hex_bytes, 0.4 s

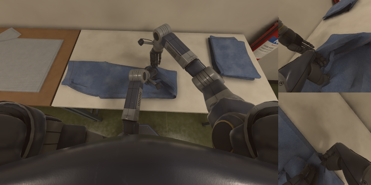R 95 583 460, 4 87 -50, -7 50 86, 0, tips 13 42 125, 22 52 126, 1 51 125, -13 47 122, -28 49 109. L 80 615 365, 4 100 7, -58 8 -81, 32, tips 15 -23 124, 21 -70 125, 4 -71 125, -13 -70 122, -28 -72 109. Base. Head 0 66. Camera 1459, 0 91 40, 100 0 0

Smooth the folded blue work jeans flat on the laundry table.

800800800808803802FEC8008008008008008008008008008008008008008008007FF7FD7DE800800800D7180677A7E88018427F17FC81B7F87FF8318017FE82D801800800800800800
